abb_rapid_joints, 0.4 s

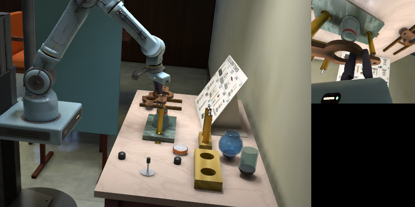R joints -6 23 -2 108 0 46 -57, 553 60 172, 16 13 -98, -64 77 0, 17. Torso joints 417. Camera 671 -1547 702, -7 94 -35, 99 10 7
MoveAbsJ [-6.1,23.3,-2.3,108.1,0.3,46.1,-56.8], vmax, fine, tool0;
g_MoveTo 17.1;
Set_torso [416.7];

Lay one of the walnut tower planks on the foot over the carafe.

MoveAbsJ [-6.0,23.9,-2.2,108.6,0.9,44.8,-56.7], vmax, fine, tool0;
g_MoveTo 8.2;
